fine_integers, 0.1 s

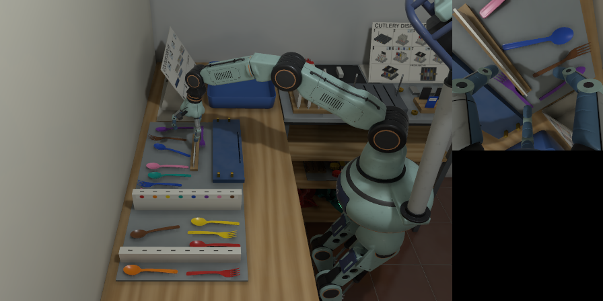R 662 -257 942, 16 -4 -99, 47 -87 11, 99, tips 0 -62 147, 48 28 147, -48 28 147. Base. Camera 530 1086 1973, -1 -76 -65, -100 0 2
66236,-25722,94156,29616,7610,2302,9921,0,-6209,14683,4788,2759,14675,-4811,2760,14679,0,0,0

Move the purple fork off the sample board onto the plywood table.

65835,-26350,94051,30756,2452,2117,8105,0,-5409,14683,3788,2159,14675,-3811,2160,14679,6,17,0
